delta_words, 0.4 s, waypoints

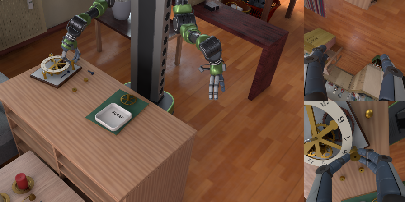R -418 1188 1656, 1 100 2, 81 -2 59, 17, tips 0 -17 144, 12 16 146, -12 17 146. L 355 1016 1205, 15 88 -45, 48 33 81, 126, tips 0 75 145, 12 -74 147, -12 -74 147. Base. Camera 2073, 3 67 74, 100 -4 0

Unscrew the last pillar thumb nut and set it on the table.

R left 1 up 1 near 1 tipnear 1 ccw 18 close 15t500513495i500489496m500489496 L right 0 tipaway 0 B500500500
